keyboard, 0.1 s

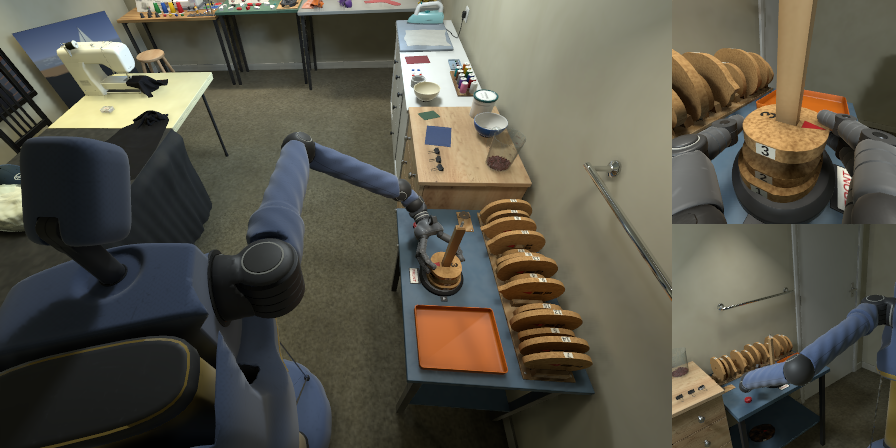R 347 984 618, 29 18 -94, -95 0 -30, 100, tips 0 -63 177, 15 53 178, -15 67 178. Base. Camera 1060, -4 77 64, 100 5 0

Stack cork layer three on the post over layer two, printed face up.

> a1 r1 w1 z5 thumb 0 -1 0 index 0 2 0 middle 0 2 0
